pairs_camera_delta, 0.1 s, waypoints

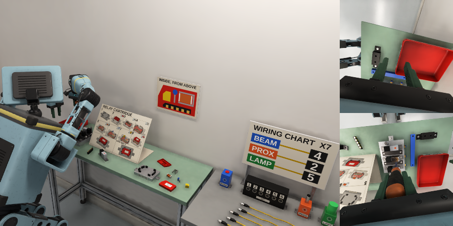R -636 -31 1843, -7 91 40, -93 -21 32, 29. L -840 17 1968, -6 92 39, 50 -31 81, 40. Base. Camera 979, 6 -92 -40

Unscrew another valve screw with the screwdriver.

R: position x=-6 y=-1 z=+4 rotation rx=-1.8 ry=+25.2 rz=+10.9 grip=-29 | L: position x=+0 y=+0 z=+0 | base forward=+0 left=+0 turn_left=+0.0
